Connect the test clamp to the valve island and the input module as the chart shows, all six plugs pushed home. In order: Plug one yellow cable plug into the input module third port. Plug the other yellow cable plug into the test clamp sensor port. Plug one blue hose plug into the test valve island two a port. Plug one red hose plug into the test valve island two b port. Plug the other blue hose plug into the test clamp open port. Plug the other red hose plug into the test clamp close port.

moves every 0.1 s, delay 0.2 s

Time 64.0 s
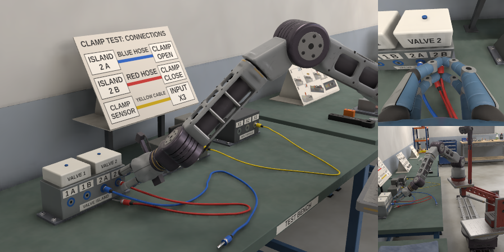C518 R458638559438557554565500576000t518498646i518506648m482508646r482490646e567542545

hold
hold
R497500502
R501500499
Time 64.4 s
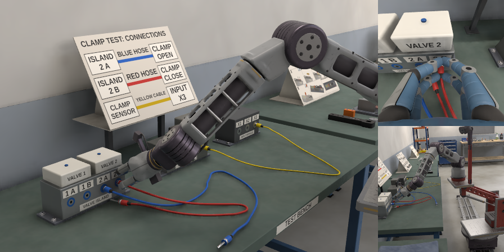C518 R457638559438558553565500576000t518498646i518506648m482509646r482490646e567542545

R502500499
hold
hold
hold
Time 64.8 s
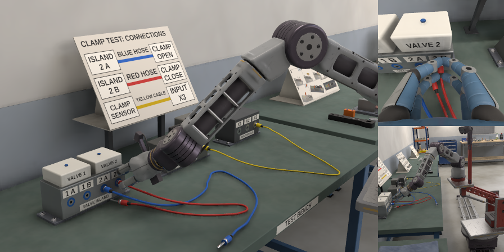C518 R457638559438556554566500575000t518498646i518506648m482508646r482490646e567542545

Rt500530477i500455462m500458466r500544466
Rt500513490i500474483m500476485r500526485
Rt500493499i500500497m500499498r500502498
Rt500488500i500509499m500507500r500495500
Rt500491501m500508500r500494500
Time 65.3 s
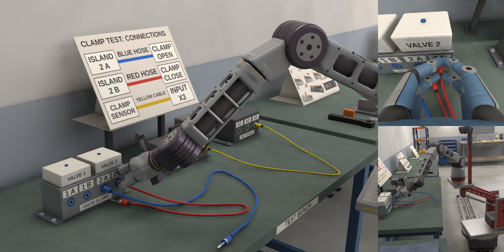C518 R457638559437556554566500576000t518496646i518506647m482508646r482490646e567542545

Rm500507501r500494500
Rt500498501m500503501r500497501
Rm500500501r500500501
Rr500501500
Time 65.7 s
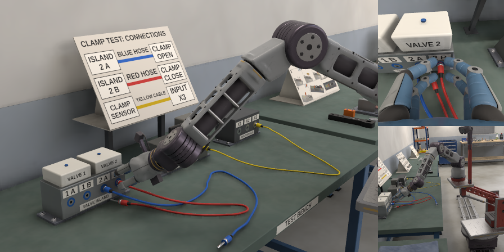C518 R458638559437556554566500575014t518485647i518515646m482516647r482484647e567542545

Rm500499500
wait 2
R505490496500499499500
R510480491499496499500
R517474486497488497500
R522478483496481494500
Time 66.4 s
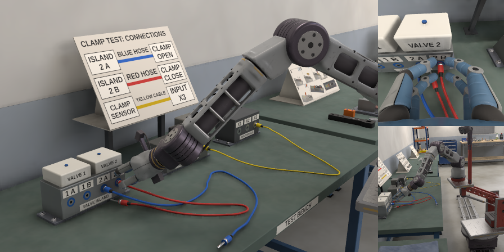C518 R460633557436557552564500577014t518485647i518515646m482516647r482485646e570538545

R529484479497477495500
R534495476498475496500
R537500475499475497500
R537502475500475497500
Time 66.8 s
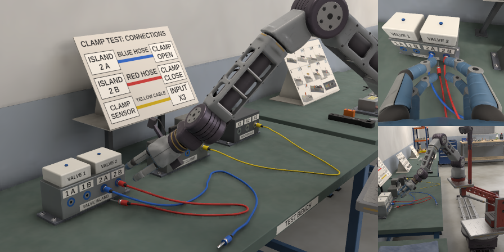C518 R471627548428563529537500593014t518485647i518515646m482516647r482485646e581521548

R536503476500476497500
R534503477499477497500
R533502478499477497500
R532502478500477498500
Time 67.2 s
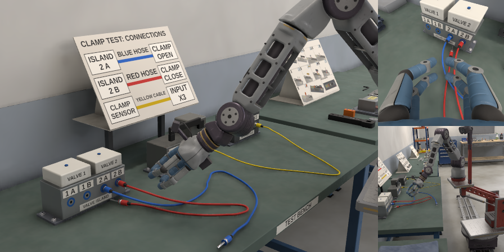C518 R486628537425566502503500600014t518485647i518515646m482516647r482485646e589512551

R532501477500477498500
R533502475500477498500
R534501475500476498500
R535502473501474498500
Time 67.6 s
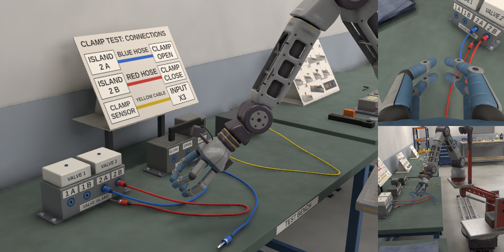C518 R500629527430568479470499595014t518485647i518515646m482516647r482485646e595507554

R536504473501474498500
R535508473500474498500
R532515476500475498500
R528524479500477498500
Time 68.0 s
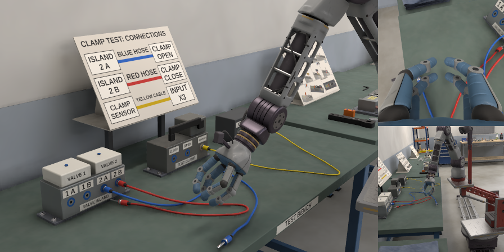C518 R516631515444570456438499578014t518485647i518515646m482516647r482485646e598505555

R520528483500481499500
R513526489500486500500
R507517494499492500500
hold
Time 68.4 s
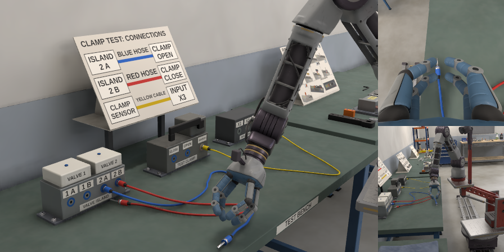C518 R526641508459572444419499559014t518485647i518515646m482516647r482485646e591510553

hold
hold
hold
R499508499
R498516499500499500500
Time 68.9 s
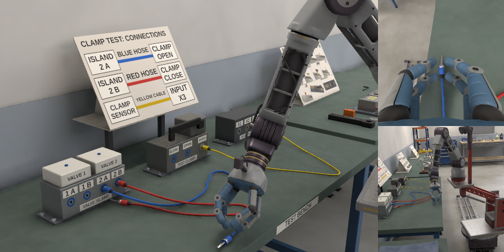C518 R527643507460571442417500557014t518485647i518515646m482516647r482485646e589512553

R499517499
R500512500
R500507500
R500503500
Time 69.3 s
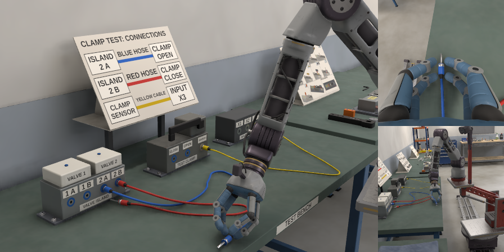C518 R526648507461571442417500556014t518485647i518515646m482516647r482485646e585516552

Rt500504499i500497500m500497500r500503500
Rt500505499i500496500m500496500r500504500
Rt500505500i500496500
Rt500504500i500496500m500495500r500504500
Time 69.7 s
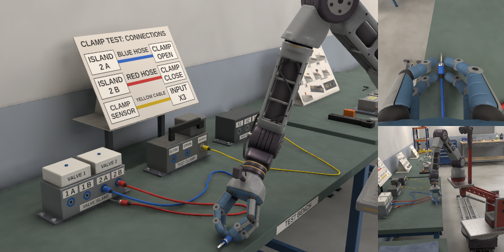C518 R526648507461571442417500556009t518488646i518513646m482514646r482486646e585516552

Rt500504500i500496500m500495500r500504500
Rt500504500i500496500m500495500r500504500
Rt500504500i500495500m500495500r500504500
Rt500499500i500499500m500498499r500501500
